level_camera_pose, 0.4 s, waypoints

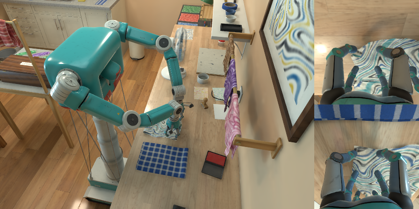R 90 1071 882, 0 100 1, -54 -1 84, 59, tips 0 -36 124, 37 0 123, 0 36 123, -37 0 124. L 123 1070 1022, -1 100 0, 55 0 -84, 60, tips 0 37 123, 37 0 123, 0 -36 123, -37 0 123. Base. Camera 2011, 0 69 73, 100 1 0
R523768470500600501446499584059t500500500i500500500m500500500r500500500 L531767505499600500555500416060t500500500i500500500m500500500r500500500 B500500500

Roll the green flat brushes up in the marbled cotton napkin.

R523771470500600501446499584059 L531771505500600500555500416060m500499500
